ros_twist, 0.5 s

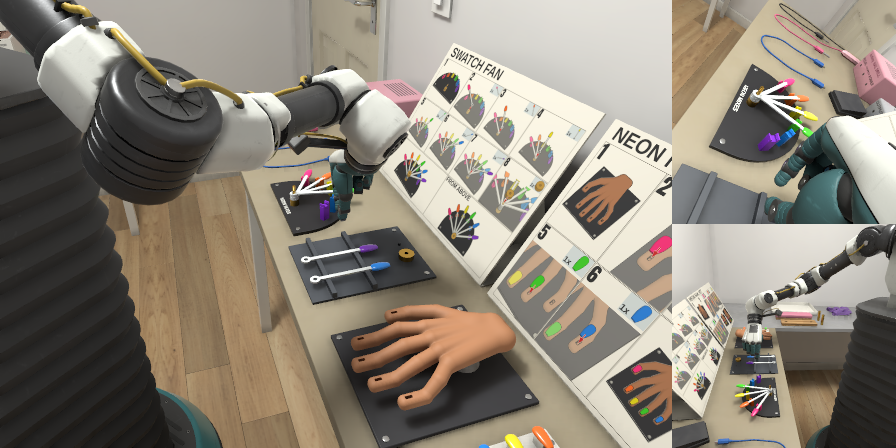R 374 -409 855, 1 8 -100, 73 69 6, 3, tips 15 34 124, 15 61 126, 6 43 74, -10 40 66, -21 39 59. Base. Camera -253 -819 1299, 70 47 -54, 56 -83 0

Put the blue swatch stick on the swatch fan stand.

twist: {linear: {x: -0.115, y: -0.116, z: -0.039}, angular: {x: 0.05, y: 0.04, z: 0.11}}
gripper: {position: 0.004}
thumb: {thumb_x: 0.000, thumb_y: 0.000, thumb_z: 0.000}
index: {index_x: 0.000, index_y: 0.000, index_z: 0.000}
middle: {middle_x: 0.000, middle_y: 0.000, middle_z: 0.000}
ring: {ring_x: 0.000, ring_y: 0.000, ring_z: 0.000}
little: {little_x: 0.000, little_y: 0.000, little_z: 0.000}
cmd_vel: {linear: {x: 0.000, y: 0.000}, angular: {z: 0.000}}
